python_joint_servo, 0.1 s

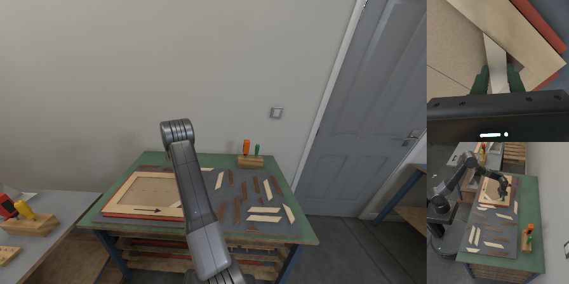R joints -29 55 68 0 56 -16, 615 235 848, 0 0 -100, 71 -71 0, 30. Torso joints 448. Base. Camera -77 8 1517, 88 6 -47, 7 -100 0
arm.servo_j([-0.508, 0.967, 1.190, 0.002, 0.984, -0.281])
arm.gripper.move(0.030)
torso.move(0.448)
base.move(0.000, 0.000, 0.000)

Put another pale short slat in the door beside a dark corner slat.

arm.servo_j([-0.506, 0.969, 1.184, 0.004, 0.988, -0.284])
arm.gripper.move(0.040)
